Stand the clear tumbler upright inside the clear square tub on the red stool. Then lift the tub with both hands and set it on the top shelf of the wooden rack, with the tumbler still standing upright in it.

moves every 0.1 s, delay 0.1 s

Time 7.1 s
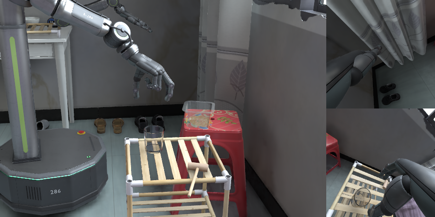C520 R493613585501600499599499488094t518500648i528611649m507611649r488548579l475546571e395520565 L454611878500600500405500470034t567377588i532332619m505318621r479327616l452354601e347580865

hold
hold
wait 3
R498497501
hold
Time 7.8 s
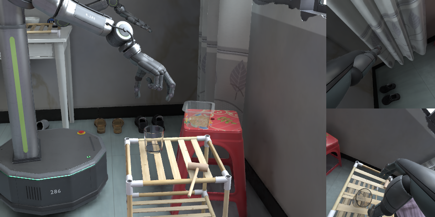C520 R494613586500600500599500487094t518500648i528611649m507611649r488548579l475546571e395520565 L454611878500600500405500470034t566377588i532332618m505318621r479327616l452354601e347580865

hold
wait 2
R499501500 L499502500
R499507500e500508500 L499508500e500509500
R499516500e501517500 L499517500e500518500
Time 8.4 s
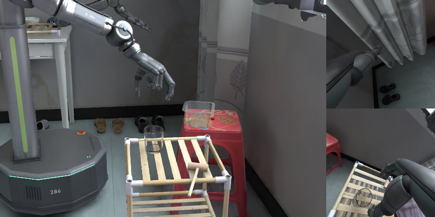C520 R493613586500600499599500487094t518500648i528611649m507611649r488548579l475546571e395520565 L454611878500600500405500470034t566377588i532331618m505318621r479327616l452354601e347580864

R499525500e500527500 L499526500i500496495e500526500
R499531501e499535502 L499533501e500530497
R499532501e498537502 L499533501i500497497e500530497
R499530500e499533501 L499531501i501497497e500529498
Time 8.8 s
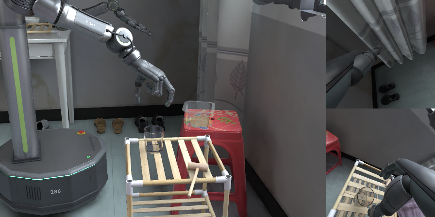C520 R493622586500600500599500487094t518500648i528611649m507611649r488548579l475546571e394530565 L454620878500600500405500470035t566377588i531330616m505318621r479327616l452354601e347589864

R499528500e500531501 L499530500i501497496e500530498
R498493504e506493496 L498502504499500500500i500499498e502507507
R498481508e502493500 L494495507499500500500e500492500
R497490505 L496493506
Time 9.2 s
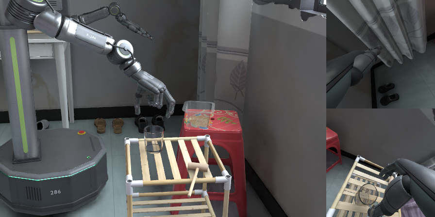C520 R494625586500600500599500487094t518500648i528611649m507611649r488548579l475546571e395530564 L454625878500600500405500470035t566377588i532329615m505318621r479327616l452354601e346592864

R499503499 Li500498498
R500504496 Li500499498
R499501497 L502498498i501498497
R499499499 L503495502
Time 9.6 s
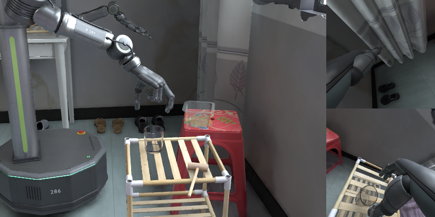C520 R493625586500600500599500487094t518500648i528611649m507611649r488548579l475546571e394532565 L454622879500600501405500470035t566377588i532329615m505318621r479327616l452354601e348591864

R498499501 L505489505i500501500
R499500501 L515477508i500501501
R500502501 L525466509
R500504500 L535456510500501499500
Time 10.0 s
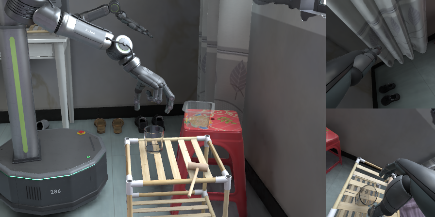C520 R493625586500600499599500487094t518500648i528611649m507611649r488548579l475546571e394533565 L457618880500600501405500470035t566377588i532329615m505318621r479327616l452354601e352588867

R500504500 L540450509500502498500
R499505500 L542450501500506496500
R499505500 L544455488499511494500
R499507499 L541467473499516492500
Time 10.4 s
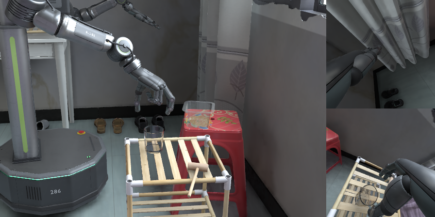C520 R494627586500600500599500487094t518500648i528611649m507611649r488548579l475546571e393536566 L470603882502600500404502474035t566377588i532329615m505318621r479327616l452354601e367582872

R499508499 L536480460498519491500
R500509499 L530491451498521490500
R500509499 L525499447498522489500
R500510499 L523502445498523488500
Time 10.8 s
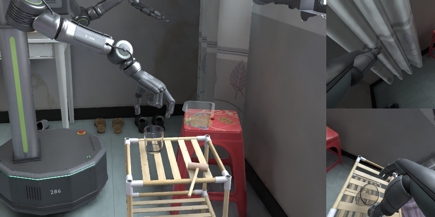C520 R494630585500600499599500487094t518500648i528611649m507611649r488548579l475546571e393540567 L482597869511599498401511494035t566377588i532329615m505318621r479327616l452354601e376585867

R500510499 L522504445497523488500
R500509499500500500500 L522505445497522489500
R499509499 L522505445497522489500
R500508500 L522505445497522489500
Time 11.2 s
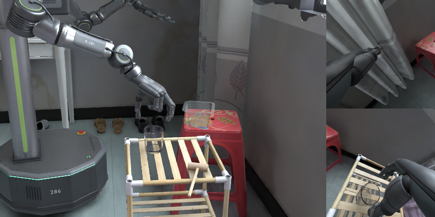C520 R494634585500600500599500487094t518500648i528611649m507611649r488548579l475546571e392544569 L490598851521597491404523519035t566377588i532329615m505318621r479327616l452354601e381591857

R500507500 L522505445497522489500
R500506500500501500500 L522505445497522489500
R499506500 L523506444497522489500
R499505500 L523505443498520490500
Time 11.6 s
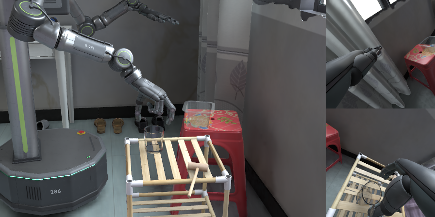C520 R494636585500600500599500487094t518500648i528611649m507611649r488548579l475546571e392547570 L498600833529594482415534541035t566377588i532329615m505318621r479327616l452354601e388595846

R499504500 L523505444498516492500
L520504451499511494500
R499501500 L516503461
R499500500 L510501475499503498500
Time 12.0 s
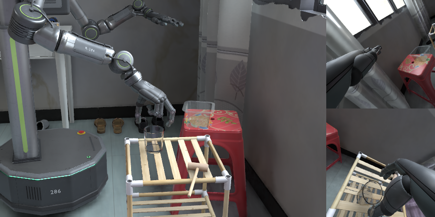C520 R494638585500600500599500486094t518500648i528611649m507611649r488548579l475546571e392549571 L506602815534591475427542554035t566377588i532329615m505318621r479327616l452354601e395597834

hold
hold
hold
hold
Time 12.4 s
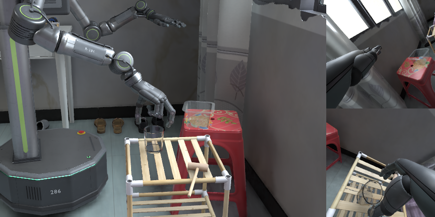C520 R494638585500600500599500486094t518500648i528611649m507611649r488548579l475546571e392549571 L508602810534590474428543555035t566377588i532329615m505318621r479327616l452354601e397598831

hold
hold
L498499501
hold
hold
L498499501
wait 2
R499505503
R499512505t500502500i500497500m500498500
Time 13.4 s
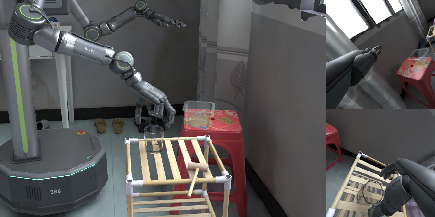C520 R494639585500600500599500487094t518500648i528611649m507611649r488548579l475546571e392549571 L507602810534590474428543555035t566377588i532329615m505318621r479327616l452354601e397598831

R499521505500499500500t500505500i500494500m500495500
R499524504i500494500
R499523502t500505500i500494500m500495500
R499519501t500505500i500494500m500495500
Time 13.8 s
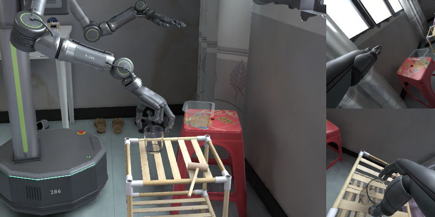C520 R494646586500600500599500487083t518505648i528605649m507606649r488548579l475546571e391558575 L507602810534590474428543555035t566377588i532329615m505318621r479327616l452354601e397598831

R499512501i500494500m500495500
Rt500504500i500494500m500495500
Rt500504500i500495500m500495500
Rt500504500i500495500m500495500
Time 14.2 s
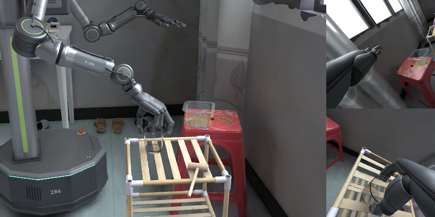C520 R494649586500600500599500487071t518510648i528598649m507600649r488548579l475546571e391561577 L507602810534590474428543555035t566377588i532329615m505318621r479327616l452354601e397598831

Rt500504500i500501500m500495500
Rt500499500i500501500m500495500
Rt500503500i500498500m500499500
Rt500512500i500493500m500495499r500500497l500500498
Rt501522498i499489499m500492498r500500496l501500497
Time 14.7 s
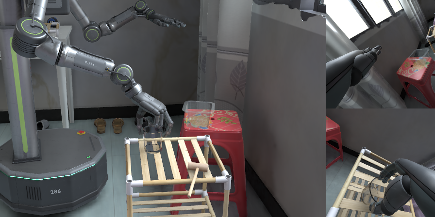C520 R494649586500600500599500487067t518511648i528596649m507596649r488548578l475546571e391561577 L507602810534590474428543555035t566377588i532329615m505318621r479327616l452354601e397598831

Rt501523498i499490499m500490498
Rt501523497i499488499m500489498r500500496l501501497
Rm500488498l501501497
Rr500500497
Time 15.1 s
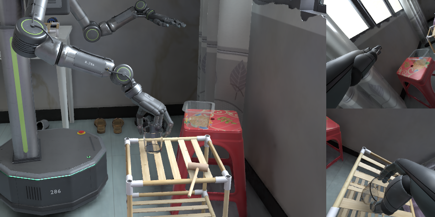C520 R494649586500600500599500487065t518513648i528595649m507596649r488548573l475547566e390561577 L507602810534590474428543555035t566377588i532329615m505318621r479327616l452354601e397598831

Rr500501497l500501497
hold
Rr500501497l500500497
R500494500r500501497l500501497
